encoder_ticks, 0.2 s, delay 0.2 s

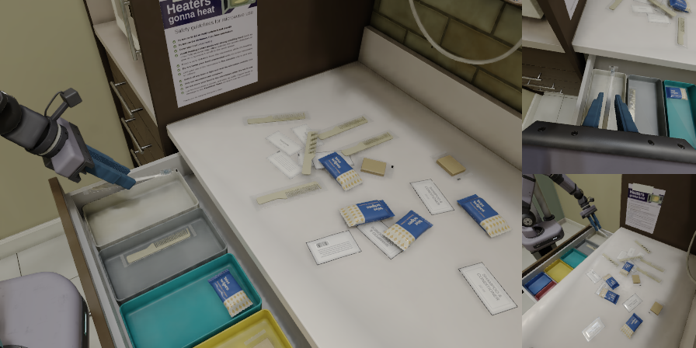R joints -87 24 115 128 -43 113, 227 413 901, 55 13 -83, 25 -97 1, 27. Torso joints 763. Camera 329 -234 1514, 20 67 -71, 96 -28 1
1055,2322,3361,3501,1561,3334,27,763

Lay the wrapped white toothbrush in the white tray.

1058,2394,3369,3422,1611,3434,24,763
